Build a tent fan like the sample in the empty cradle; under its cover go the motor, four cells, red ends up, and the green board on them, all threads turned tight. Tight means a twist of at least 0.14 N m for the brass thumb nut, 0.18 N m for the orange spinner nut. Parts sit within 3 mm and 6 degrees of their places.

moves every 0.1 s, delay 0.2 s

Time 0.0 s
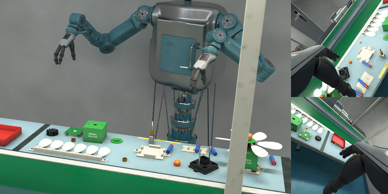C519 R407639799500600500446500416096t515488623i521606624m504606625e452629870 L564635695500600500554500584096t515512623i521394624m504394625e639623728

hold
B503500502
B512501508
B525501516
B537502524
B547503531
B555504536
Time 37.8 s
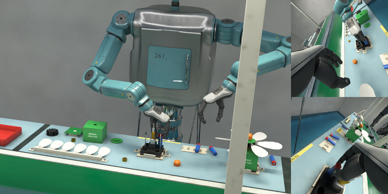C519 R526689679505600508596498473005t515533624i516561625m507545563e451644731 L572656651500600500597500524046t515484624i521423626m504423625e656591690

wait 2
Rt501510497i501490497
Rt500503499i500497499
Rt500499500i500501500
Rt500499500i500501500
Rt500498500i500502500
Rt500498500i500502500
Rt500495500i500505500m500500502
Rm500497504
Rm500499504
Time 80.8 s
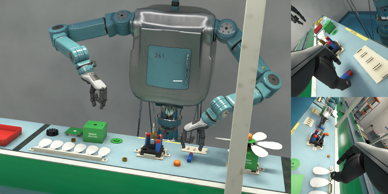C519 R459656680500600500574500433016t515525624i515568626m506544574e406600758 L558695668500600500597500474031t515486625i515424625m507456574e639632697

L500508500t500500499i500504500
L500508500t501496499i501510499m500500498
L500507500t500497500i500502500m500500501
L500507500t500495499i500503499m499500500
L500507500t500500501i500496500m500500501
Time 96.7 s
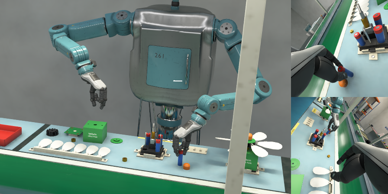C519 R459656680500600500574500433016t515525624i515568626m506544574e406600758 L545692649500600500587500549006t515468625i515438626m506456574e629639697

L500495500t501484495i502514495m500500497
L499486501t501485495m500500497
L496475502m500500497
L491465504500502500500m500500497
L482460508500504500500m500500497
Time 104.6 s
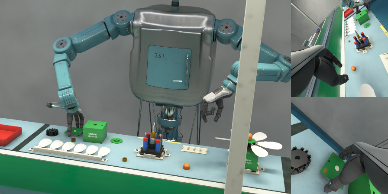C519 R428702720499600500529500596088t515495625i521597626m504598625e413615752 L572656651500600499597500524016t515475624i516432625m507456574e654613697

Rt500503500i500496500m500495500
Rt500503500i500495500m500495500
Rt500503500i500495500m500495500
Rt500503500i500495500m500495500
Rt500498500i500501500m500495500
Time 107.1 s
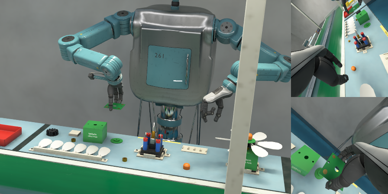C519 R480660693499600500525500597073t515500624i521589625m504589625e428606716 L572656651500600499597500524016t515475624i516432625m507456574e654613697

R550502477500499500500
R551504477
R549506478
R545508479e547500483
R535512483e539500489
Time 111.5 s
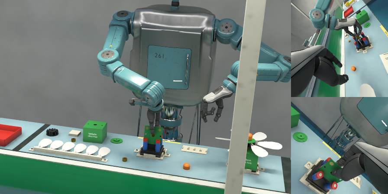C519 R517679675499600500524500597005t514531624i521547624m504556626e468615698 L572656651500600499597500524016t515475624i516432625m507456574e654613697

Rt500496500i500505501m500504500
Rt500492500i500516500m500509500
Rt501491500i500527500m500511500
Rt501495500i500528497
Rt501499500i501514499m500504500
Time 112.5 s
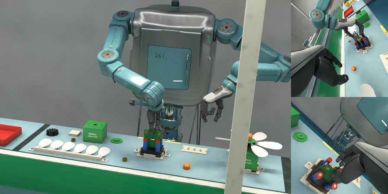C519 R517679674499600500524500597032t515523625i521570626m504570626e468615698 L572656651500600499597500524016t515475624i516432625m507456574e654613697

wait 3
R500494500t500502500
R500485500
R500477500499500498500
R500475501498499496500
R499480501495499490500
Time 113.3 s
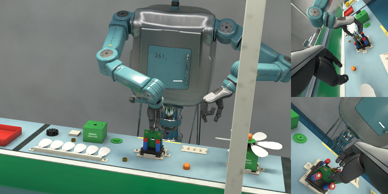C519 R517673674500600500524500597030t515524625i521569626m504570626e466613698 L572656651500600499597500524016t515475624i516432625m507456574e654613697

R500489501493498484500
R499495502490498478500
R499498502488497473500
R500499502487497471500e460515525
R500499502487497472500
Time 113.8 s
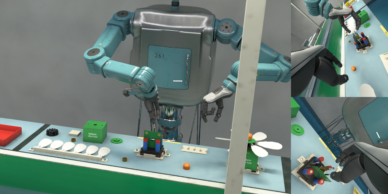C519 R518667675531594484522509597030t515525625i521569626m504570626e450616705 L572656651500600499597500524016t515475624i516432625m507456574e654613697

R500499502489497476500
R500500502492498482500
R500500501495499489500
hold
hold
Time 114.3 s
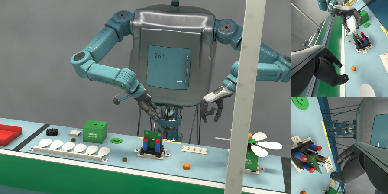C519 R520666675563572470524519595030t515525625i521569626m504570626e438623716 L572656651500600499597500524016t515475624i516432625m507456574e654613697

hold
Rt500498500i500502500m500499499
Rt500490501i499512502m501489492
Rt500477501i497524501m501480477
Rt500469499i495527499m502477460
Rt500473497i495524496m502486460
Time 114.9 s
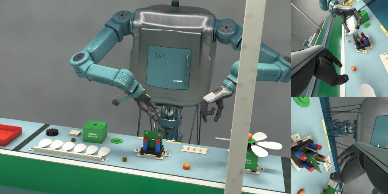C519 R520666675563571470524519595040t515515626i520582627m504558616e438623717 L572656651500600499597500524016t515475624i516432625m507456574e654613697

Rm501496475
Rm500499489
Rm500500496
hold
hold
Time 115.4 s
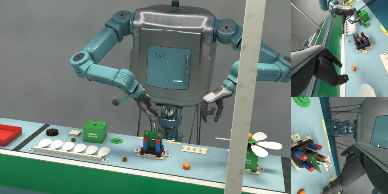C519 R520666675563571470524519595071t515488623i515606624m506544574e438623717 L572656651500600499597500524016t515475624i516432625m507456574e654613697

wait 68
Rt500504501i500495501
Rt500512502i500487502
Rt500517501i500483501
Rt500514501i500486501
Rt500511500i500488500
Rt500512500i500488500
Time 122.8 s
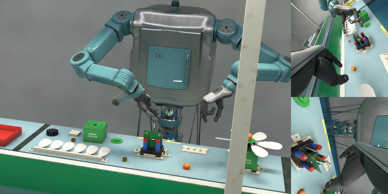C519 R520666675563571470524519595047t515504624i515589625m506544574e438623717 L572656651500600499597500524016t515475624i516432625m507456574e654613697

Rt500513500i500489500
Rt500511500i500488500
Rt500509500i500488500
Rt500509500i500487500
Rt500510500i500494500
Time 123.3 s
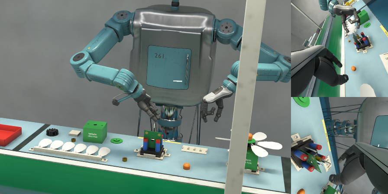C519 R520666675563571470524519595022t515520625i515571626m506544574e438623717 L572656651500600499597500524016t515475624i516432625m507456574e654613697

Rt500510500i500495500
Rt500503499i500495499m500500499
Ri500498500m500499500
Rt500501500i500499500m500500501
Rt500504499i500498499m500500499
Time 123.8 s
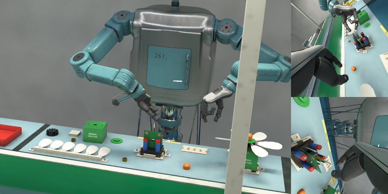C519 R520666675563571470524519595008t515529624i515561625m506544574e438623717 L572656651500600499597500524016t515475624i516432625m507456574e654613697

Rt500499500i500500499m500501500
Rt500499500i500499500
Rt500502500i500498500m500500499
Rm500499497
R499500499501500500500t500500501i500501500m500499500
R494501496505500499500t500500501i500503501m500500502
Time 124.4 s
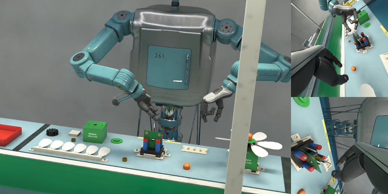C519 R520666675563571470524519595005t515531624i516559625m506544573e438623717 L572656651500600499597500524016t515475624i516432625m507456574e654613697

R488502492509500498500
R483503490512500498500t500501500
R483505490513500499500
R488510492510500499500
R493514495507500499500
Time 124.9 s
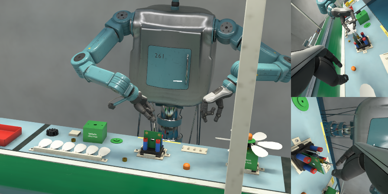C519 R514667672565573480524506597005t515532625i516561626m506544574e441623714 L572656651500600499597500524016t515475624i516432625m507456574e654613697

R497516498
R499515500
R500513500
R500511500
R500511500
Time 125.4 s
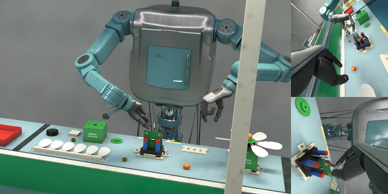C519 R511674671567573486524497597005t515532625i516561626m506544574e445625713 L572656651500600499597500524016t515475624i516432625m507456574e654613697

R500511500
R500511500
R500509500
hold
hold
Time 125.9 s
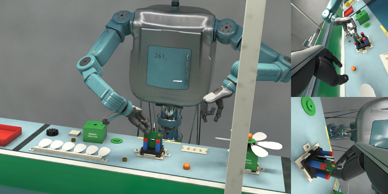C519 R511680671566573486524497597005t515532625i516561626m506544574e447627714 L572656651500600499597500524016t515475624i516432625m507456574e654613697

hold
R500500500t500505500i500495500
Rt500506500i500494500
Rt500506500i500493500
Rt500506500i501493500
R499500500t500505499i501494499
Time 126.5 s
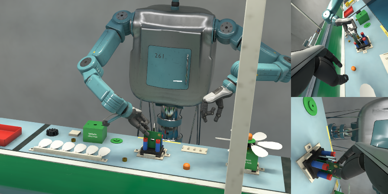C519 R511680671566573486524497597000t515536625i516557626m506544574e447627714 L572656651500600499597500524016t515475624i516432625m507456574e654613697

R496500501t500503499
R493500501t501506498i501493498m500500499
R492500502t501511496i501491497m500500497
R491500502t501513495i502490496e493496502
R491500502m500500497
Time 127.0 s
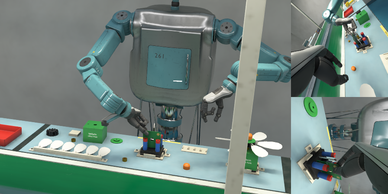C519 R510680671566573486524497597000t515539625i517551625m506544574e445627715 L572656651500600499597500524016t515475624i516432625m507456574e654613697

R493500501t501511496m500500497
R496500500m500500497
hold
Rm500500497
hold
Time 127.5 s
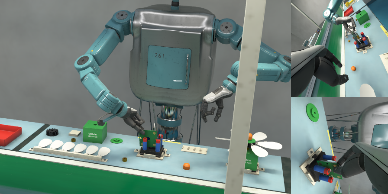C519 R506680672566573486524497597000t516541624i517552626m506544569e443626715 L572656651500600499597500524016t515475624i516432625m507456574e654613697

Rt501509497i501490496m500500498
Rt500504499i500495499m500500501
Rt500499500i500501500
Rt500499500
Rt500499500i500502500
Rt500498500i500502500
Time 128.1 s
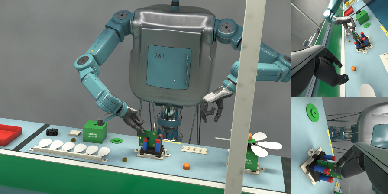C519 R506680672566573486524497597000t515539624i517553626m506544568e443626715 L572656651500600499597500524016t515475624i516432625m507456574e654613697

Rt500496500i500504500
Rt500495500i499506500m500500503
Rm500500505
hold
hold
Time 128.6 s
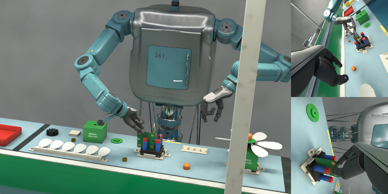C519 R506680672566573486524497597001t515535624i516558626m506544570e443626715 L572656651500600499597500524016t515475624i516432625m507456574e654613697

Rm500500502
hold
R500501500
hold
R503501500
R506500499
R508500498
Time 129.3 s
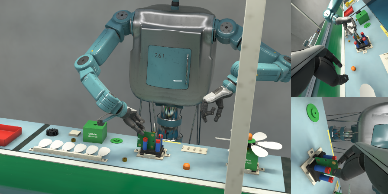C519 R506680672566573486524497597004t515533624i516561626m506544574e444626715 L572656651500600499597500524016t515475624i516432625m507456574e654613697

R509500497
R509501498
R508501498
R505500499
hold
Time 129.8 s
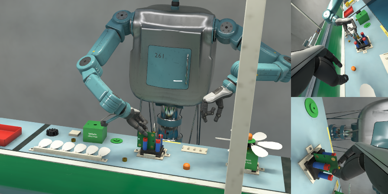C519 R511681671566573486524497597004t515533624i516560626m506544574e447626713 L572656651500600499597500524016t515475624i516432625m507456574e654613697

hold
hold
R500501500
R500503501
R499503501
R499502501
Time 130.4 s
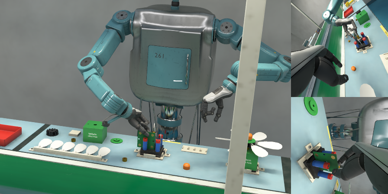C519 R511681671566573486524497597004t515533624i516560626m506544574e447627713 L572656651500600499597500524016t515475624i516432625m507456574e654613697

hold
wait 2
Rt500505500i501494500
hold
Rt500505500i501493499
Rt500504500i500494499
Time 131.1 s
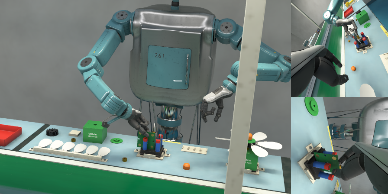C519 R511682671566573486524497597001t515535624i516558626m506544574e447627714 L572656651500600499597500524016t515475624i516432625m507456574e654613697

R500498500t500504500
R500494500t500501500i500499500
R500490500t500504498i501496498m500500499
R500489501t501508497i502492497m500500497
R500488501t501510496i502490496
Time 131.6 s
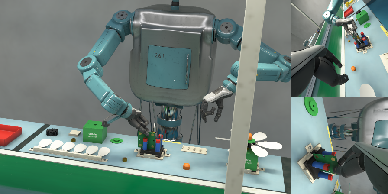C519 R511679671566573486524497597000t515539625i517553626m506544574e446626714 L572656651500600499597500524016t515475624i516432625m507456574e654613697

R500487500m500500497
R500484500m500500497
R500480500m500500497
R500478500m500500497
R500479500e493491498
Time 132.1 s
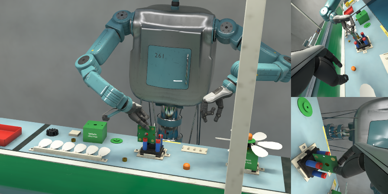C519 R511673671566574486524497597000t516540624i517552625m506544569e443624714 L572656651500600499597500524016t515475624i516432625m507456574e654613697

R500485500m500500497e494492498
hold
Rm500500497
hold
hold
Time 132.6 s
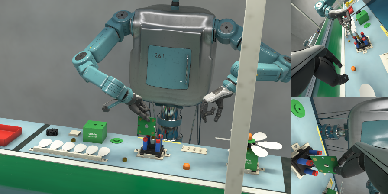C519 R511665671566574486524497597000t515540624i517552625m507544565e441621713 L572656651500600499597500524016t515475624i516432625m507456574e654613697

R502499502496500501500m500501498
R503498503490501502500
R503498505484501503500
R504498506480501504500
R505498508477501505500
